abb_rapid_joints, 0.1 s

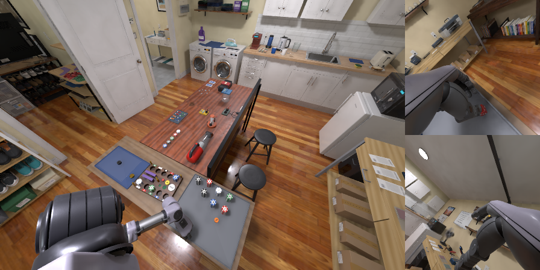R joints -52 32 129 -120 -32 141, 317 -250 429, 88 0 -47, 47 0 88, 96, tips 15 -12 123, 26 105 124, 5 106 125, -16 106 122, -40 102 103. L joints -31 9 101 48 -66 -92, 162 215 34, 0 0 -100, -20 98 0, 26, tips 16 -27 124, 22 -67 125, 5 -68 125, -11 -40 67, -27 -38 60. Torso joints 787. Base. Head 59 48. Camera 200 68 998, 34 57 -75, 86 -51 0
T_ROB_R: MoveAbsJ [-51.9,31.6,129.0,-120.3,-32.1,141.4], vmax, fine, tool0;
T_ROB_R: g_MoveTo 96.0;
T_ROB_R: Set_thumb [15.0,-12.1,123.1];
T_ROB_R: Set_index [25.9,105.4,124.4];
T_ROB_R: Set_middle [5.0,106.4,125.3];
T_ROB_R: Set_ring [-16.1,106.2,121.7];
T_ROB_R: Set_little [-39.7,102.0,103.2];
T_ROB_L: MoveAbsJ [-31.2,8.9,100.9,47.9,-66.1,-92.1], vmax, fine, tool0;
T_ROB_L: g_MoveTo 25.7;
T_ROB_L: Set_thumb [15.8,-26.9,124.0];
T_ROB_L: Set_index [22.3,-67.4,125.0];
T_ROB_L: Set_middle [5.0,-67.8,124.8];
T_ROB_L: Set_ring [-11.3,-40.0,66.6];
T_ROB_L: Set_little [-27.0,-37.6,60.0];
Set_torso [786.7];
Set_base [0.0,0.0,0.0];
Set_head [59.2,48.2];

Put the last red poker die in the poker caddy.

T_ROB_R: MoveAbsJ [-51.9,31.6,129.1,-120.3,-32.1,141.4], vmax, fine, tool0;
T_ROB_R: Set_thumb [15.0,-12.0,123.1];
T_ROB_R: Set_ring [-16.1,106.2,121.8];
T_ROB_L: MoveAbsJ [-31.8,10.9,102.4,49.6,-66.2,-91.2], vmax, fine, tool0;
T_ROB_L: g_MoveTo 27.9;
T_ROB_L: Set_thumb [13.6,-24.5,124.1];
T_ROB_L: Set_index [22.5,-68.0,125.0];
T_ROB_L: Set_middle [5.0,-68.0,124.9];
T_ROB_L: Set_ring [-11.3,-40.0,66.7];
T_ROB_L: Set_little [-27.1,-36.9,59.4];
Set_head [59.1,48.2];
